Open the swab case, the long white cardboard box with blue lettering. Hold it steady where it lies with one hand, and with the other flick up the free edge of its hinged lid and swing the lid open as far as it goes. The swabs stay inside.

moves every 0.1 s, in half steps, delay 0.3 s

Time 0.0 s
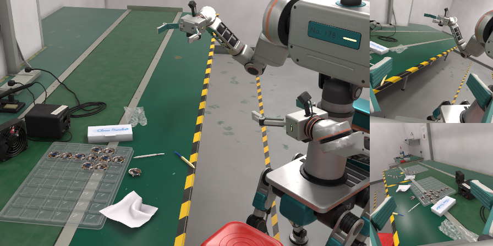C526 R491623703445510417417491555144e590672766 L571637558462512591591489540144e671658523

hold
Le507490491
Le518472475
Le527456463
Le528448459
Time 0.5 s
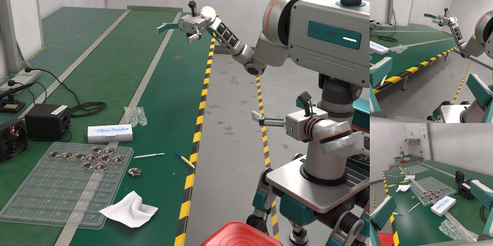C526 R491623703445510417417491555144e590672766 L571637558462512591591489540144e671658523

Le526446461
Le522444462
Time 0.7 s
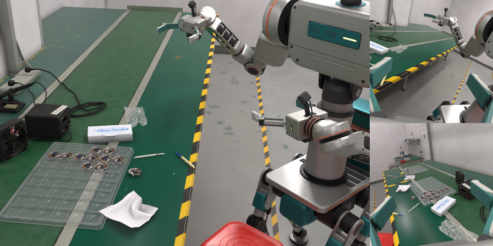C526 R491623703445510417417491555144e590672766 L571637558462513592591489540144e673654520

Le521442466
L500500500e517442469
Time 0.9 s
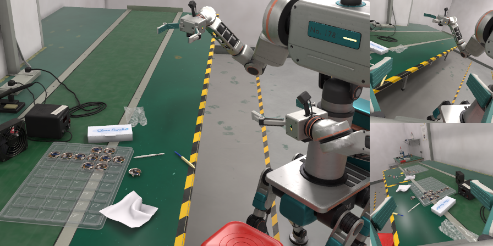C526 R491623703445510417417491555144e590672766 L571637558462513592591489540144e676649516

Le514440471
Le512440474
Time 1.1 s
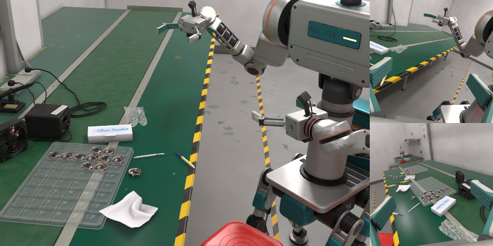C526 R491623703445510417417491555144e590672766 L571637558462512592591489540144e678644513

Le508440476
Le507440479
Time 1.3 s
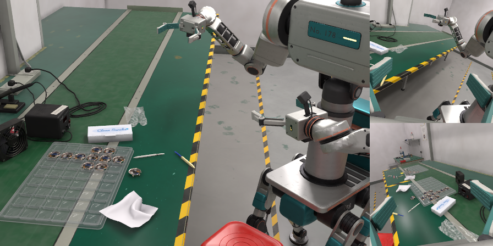C526 R491623703445510417417491555144e590672766 L571637558462512592591489540144e679639510

Le503440481
Le501440484
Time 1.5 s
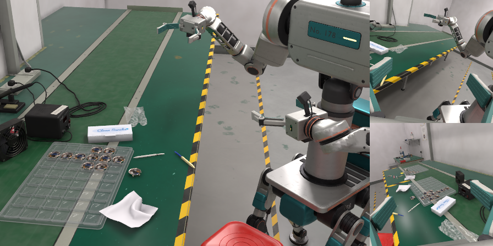C526 R491623703445510417417491555144e590672766 L571637558462512592591489540144e680634508

Le500452488
hold
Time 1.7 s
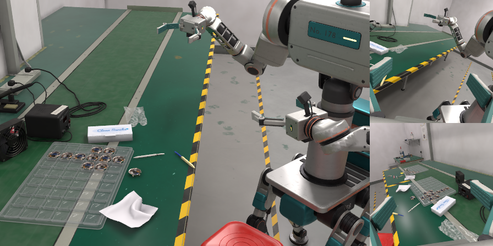C526 R491623703445510417417491555144e590672766 L571637558462512592591489540144e680628507

hold
hold
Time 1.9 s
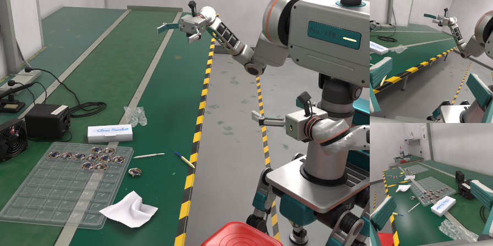C526 R491623703445510417417491555144e590672766 L571637558461512591591489540144e680623505

R484510488503504495500 L492506511503494504500
R466520477506510489500 L479512524506490509500
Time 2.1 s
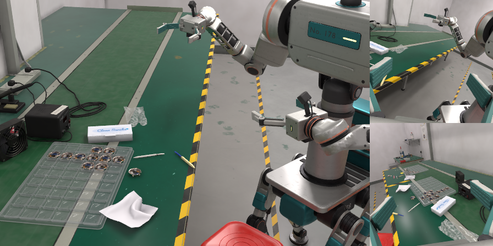C526 R491623703445510417417491555144e590672766 L571637558461512591591489540144e680622505

R445532462509514482500 L466522540508482513500
R434540452510518476495 L455528548508476515497
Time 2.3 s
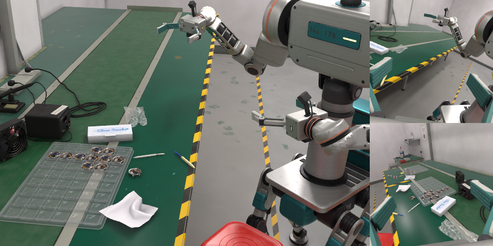C526 R490624703444511418417492555144e590672766 L571637558461512591591490541144e680623505

R428546441511518470500 L442540558508468515500
R424550431510520464487 L431548564508464515492e496570525
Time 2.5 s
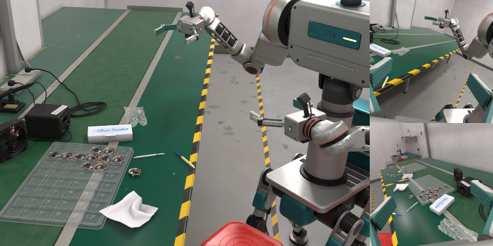C526 R486626699442516420419494558144e586670767 L568638562456508590589492544144e681626506

R425554425508518460500 L424556567508462513500
R430558420508518458491e395450492 L421560565505460507493
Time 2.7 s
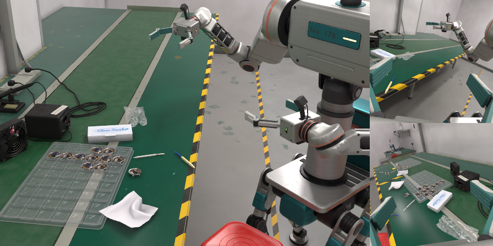C526 R479630694439524424422499562138e580667769 L563642567448504585585495552141e681631507

R438560415508516458500 L421566563503460504500
R445562410508514460493 L423566561500460500493
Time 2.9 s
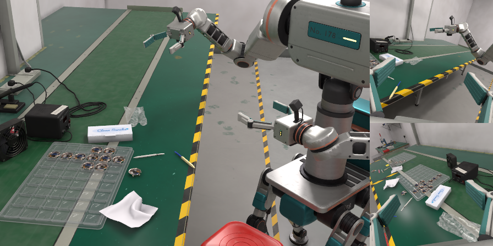C526 R472635687439533428426507566131e571662770 L556646573439499579579497561136e680638510

R449566407510514462500 L425568563499462494500
R455570408514516463495 L427568564496464490492
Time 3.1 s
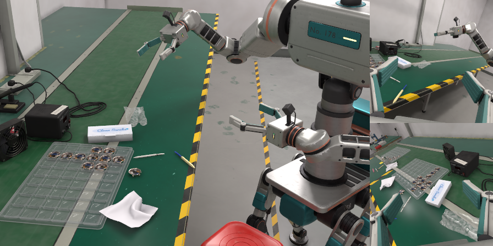C526 R467640680441543432430515570121e562657769 L549652578430498571571498570129e677645514

R460568415517516467500 L433566563496466488500
R465566423518516473500e412464431 L439562562494470487495
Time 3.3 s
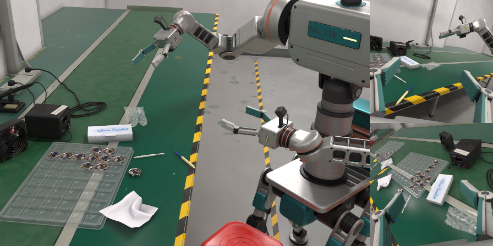C526 R462646671444552435435521573114e552652766 L542658584422498563563497578122e674651518

R468568428520518474500e421488411 L442562566493472483500
R472572427524522476500e427496396 L443562574491472479500
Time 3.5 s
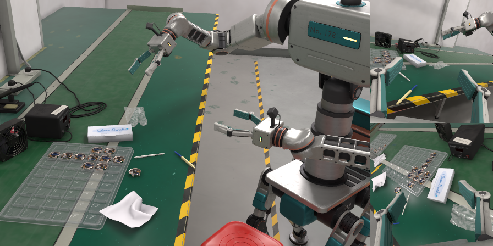C526 R458652663447561441442524577109e542645762 L536664590416502555555496584113e669655522

R473574429527524477500e428484394 L444564582490472473500e397484543
R478574437529526481500e435474399 L451560589485474472500
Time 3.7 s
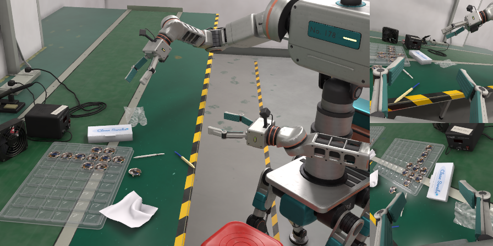C526 R455659657449568448448524582109e535644755 L531669595412506547547495588108e663657525

R482572448530526483500e442466404 L457556596485476468500
R485572458530528485500e451466407 L461548599482478466500
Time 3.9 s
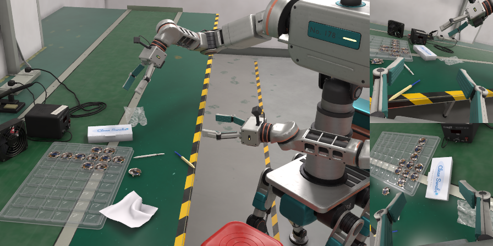C526 R452665650451576457456521587109e528643745 L526675603409514539539495592108e654656529

R489568471528526485500e462472413 L462540591483480468500
R495568481524524488500e472478426 L460534577486482474500
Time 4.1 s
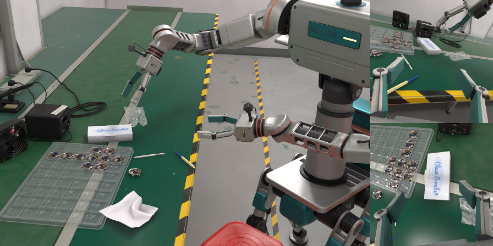C526 R450672645453582469464514592109e523640736 L521680611408523532532495595108e644655535

R498562488518518489500e481482444 L460530555489486482500
R501554494511514492500e488486465 L461524537
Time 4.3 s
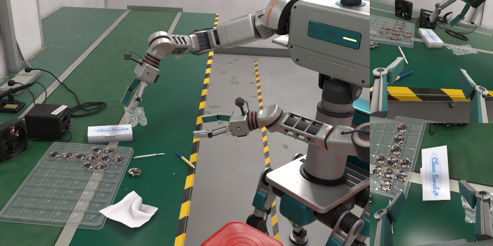C526 R449679642454587480473507596109e519637728 L518684620409534525525497597108e634652542

R502538498505508495500e493490483 L473518519
hold
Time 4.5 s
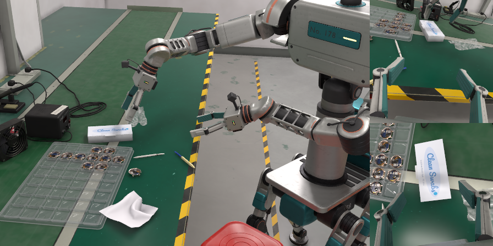C526 R449685641457589489479502598109e517636722 L514687625410540519520500598108e628652550

R500506500
hold
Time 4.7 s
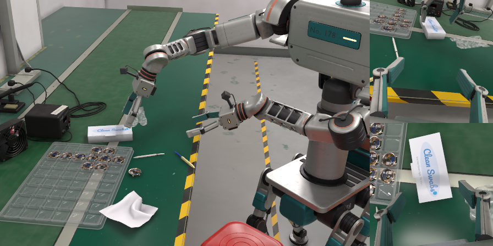C526 R449689641458590493483500598109e516635720 L511689628411542517519500598108e625651554

hold
R492516501e497498496
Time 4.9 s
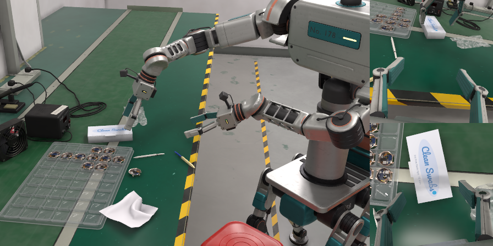C526 R449690641458590493483500598109e516635720 L511690628411542517519500598108e625651554

R484530501500500498500e497496492 L500500500
R478542500e496496488
R479544497500500500488e498496486
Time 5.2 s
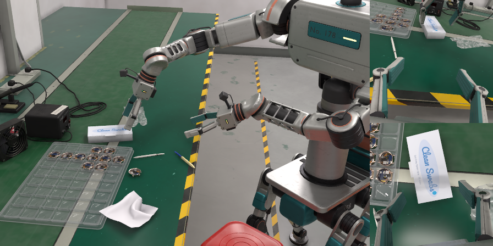C526 R449690641458591493483500598109e516634720 L511689628411542517519500598108e625651554

R483538497e498498488
R488528498e498498490
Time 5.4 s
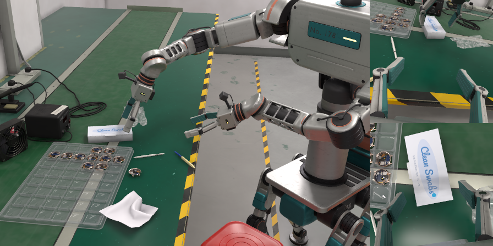C526 R447694641459591493483500599109e516634719 L511690628411542517519500598108e625651554

R492518499
hold
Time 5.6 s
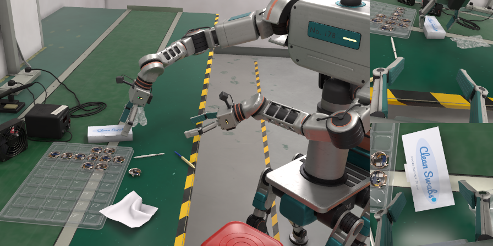C526 R445698641459591493483500599108e515634717 L511689628411542517519500598108e625651554

hold
R500500500500500500480
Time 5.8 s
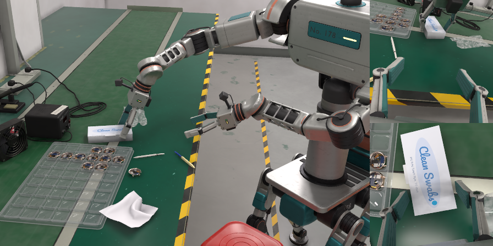C526 R444700640459591493483500599097e515634717 L511689628411542517519500598108e625651554

hold
hold
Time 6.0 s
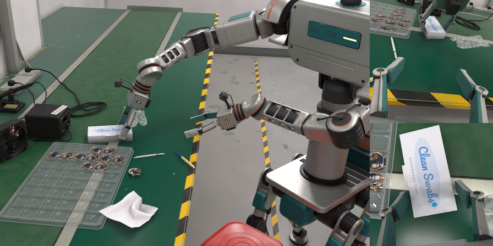C526 R444700640458591493483500599097e515634716 L511689628411542517519500598108e625651554

hold
hold
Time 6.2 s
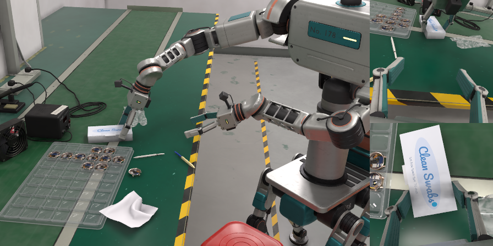C526 R444700640458591493483500599081e515634716 L511689628411542517519500598108e625651554

R500500500500500500495
hold
hold
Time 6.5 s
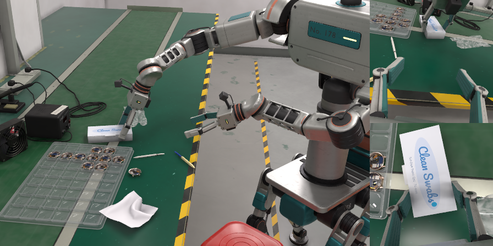C526 R444700640458591493483500599080e515634716 L511690628411542517519500598108e625651554

R520500497498504498500e497492507
R539498494498508498500e493482509
R563498490500514500500e492474511
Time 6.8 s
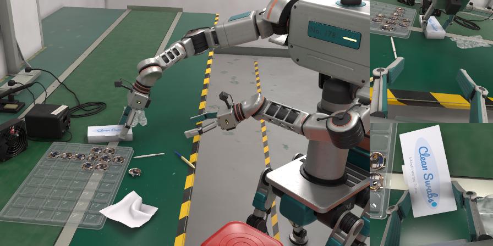C526 R444700640458591493483500599080e515634716 L511689628411542517519500598108e625651554

R577498486500518500500e491468506
R589500484500522498500e489464498
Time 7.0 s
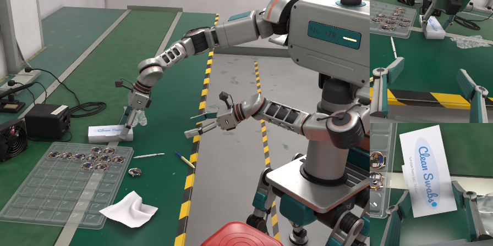C526 R447700640458591493485500599080e515632718 L511690628411542517519500598108e625651554

R593500485500524498500e488462490
R597500485502524498500e489462480
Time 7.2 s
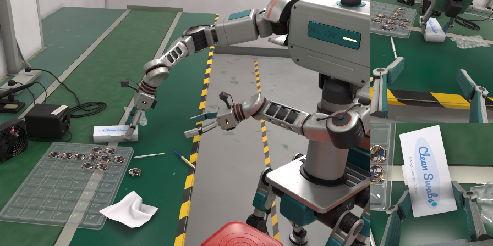C526 R453700639458590495490500600080e514630718 L511690628411542517519500598108e625651554

R596500483502524498500e487462472
R593498483502524498500e488460465
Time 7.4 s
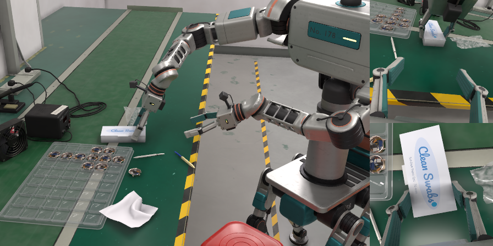C526 R462700637457590498498501600080e513627718 L511689628411542517519500598108e625651554

R585500486502522498500e490462463
R569500487502518498500e492464465
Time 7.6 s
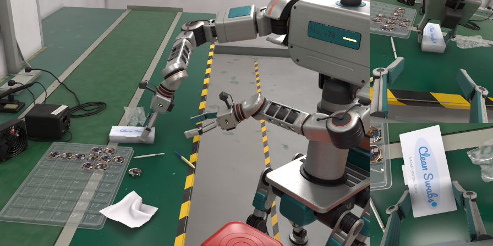C526 R470700636458591501505501600080e512623716 L511689628411542517519500598108e625651554

R553500491500514500500e493468471
R532500495
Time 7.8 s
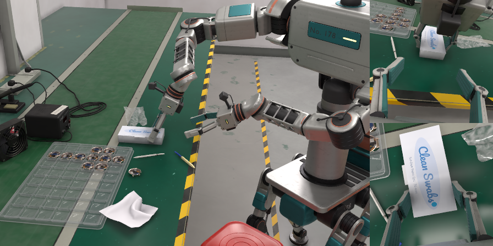C526 R478700634458591505512501599080e511620713 L511689628411542517519500598108e625651554

R514500498500504500500
hold
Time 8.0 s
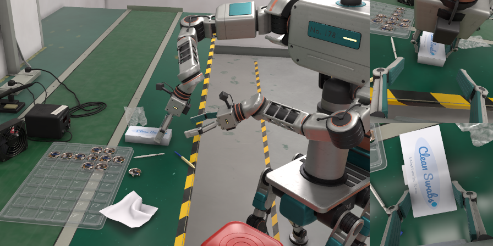C526 R484700633458591507517501599080e511617710 L511689628411542517519500598108e625651554

R500498498
hold
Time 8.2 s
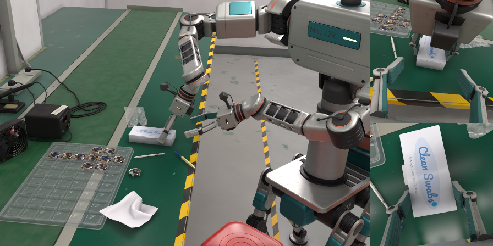C526 R486700633458591507518501598080e510616709 L511690628411542517519500598108e625651554

hold
hold
